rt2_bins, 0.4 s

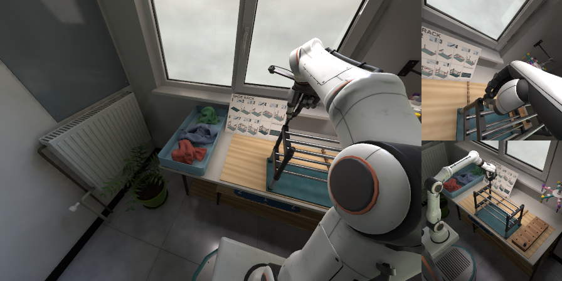R 687 -18 371, 2 -3 -100, 85 -53 3, 13, tips 20 47 177, 34 81 178, 9 82 178, -14 61 79, -31 59 72. Base. Camera 21 181 731, 70 21 -68, 29 -96 0

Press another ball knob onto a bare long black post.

0 128 127 121 128 130 128 255 128 128 128 128 128 128 128 128 128 128 128 128 128 128 128 128 128 128
